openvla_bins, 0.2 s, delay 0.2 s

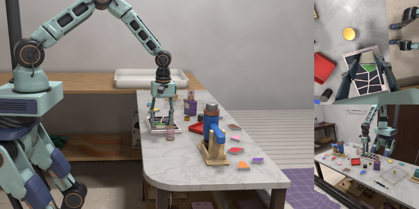R 20 79 1508, -2 96 27, -99 2 -16, 61. Base. Camera 537, 2 -96 -28

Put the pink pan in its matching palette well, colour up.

128 120 126 128 128 128 114 128 128 128
